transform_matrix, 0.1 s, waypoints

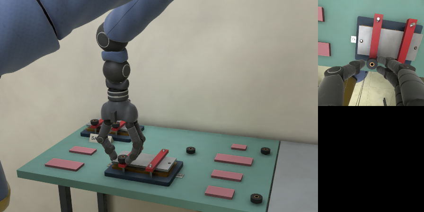R 557 9 875, 0 0 -100, 53 -85 0, 31, tips 0 -27 176, 15 26 178, -15 27 178. Base. Camera -56 -875 1376, 62 72 -31, 75 -66 -2
matrix: 0.849 0.529 0.001 0.557 0.529 -0.849 -0.004 0.009 -0.001 0.004 -1.000 0.875; gripper: 0.031; thumb: 0.000 -0.027 0.176; index: 0.015 0.026 0.178; middle: -0.015 0.027 0.178
base: 0.000 0.000 0.000

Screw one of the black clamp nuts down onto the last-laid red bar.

matrix: 0.555 0.832 0.003 0.558 0.832 -0.555 -0.002 0.009 0.000 0.004 -1.000 0.875; thumb: 0.000 -0.028 0.176; middle: -0.015 0.026 0.178
